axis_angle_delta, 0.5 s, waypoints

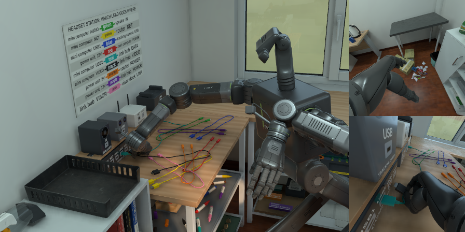R 546 -460 7, 19 -41 -89, -77 -63 13, 0, tips 17 40 106, 19 54 108, 7 45 63, -10 43 56, -22 42 51. L 397 339 270, 35 -21 -91, -52 -85 0, 96, tips 15 12 123, 21 -106 124, 4 -106 125, -13 -107 122, -28 -104 102. Base. Camera 935 1231 907, -31 -87 -38, -93 35 -6

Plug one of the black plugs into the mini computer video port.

right position: 0.3 -0.2 0.0; rotation: -0.15 -0.76 0.63 0.1; gripper: 0.0; thumb: 0.5 2.7 -2.3; index: 0.7 -2.8 -2.6; middle: 0.0 0.0 0.0; ring: 0.0 -0.1 0.0; little: 0.1 -0.1 0.1
left position: 0.0 0.0 0.0
base: 0.0 0.0 0.0
